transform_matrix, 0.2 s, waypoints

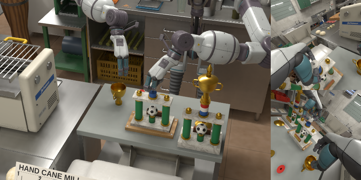R 578 -269 204, 0 -1 -100, 94 34 0, 38, tips 21 28 153, 34 87 155, 9 87 154. L 720 -81 227, -8 -20 -98, -94 34 1, 17, tips 24 -32 133, 26 -83 136, 9 -56 79. Base. Camera 2157 236 1273, -78 -22 -58, -27 96 0
right matrix: -0.342 0.940 0.002 0.578 0.940 0.342 -0.010 -0.269 -0.010 -0.002 -1.000 0.204; gripper: 0.038; thumb: 0.021 0.028 0.153; index: 0.034 0.087 0.155; middle: 0.009 0.087 0.154
left matrix: -0.334 -0.939 -0.077 0.720 -0.919 0.343 -0.196 -0.081 0.210 0.006 -0.978 0.227; gripper: 0.017; thumb: 0.024 -0.032 0.133; index: 0.026 -0.083 0.136; middle: 0.009 -0.056 0.079
base: 0.000 0.000 0.000

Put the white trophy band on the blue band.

right matrix: -0.341 0.940 0.002 0.578 0.940 0.341 -0.010 -0.269 -0.010 -0.002 -1.000 0.204
left matrix: -0.334 -0.939 -0.075 0.720 -0.919 0.343 -0.196 -0.081 0.210 0.004 -0.978 0.210; gripper: 0.001; thumb: 0.024 -0.037 0.132; index: 0.027 -0.075 0.133
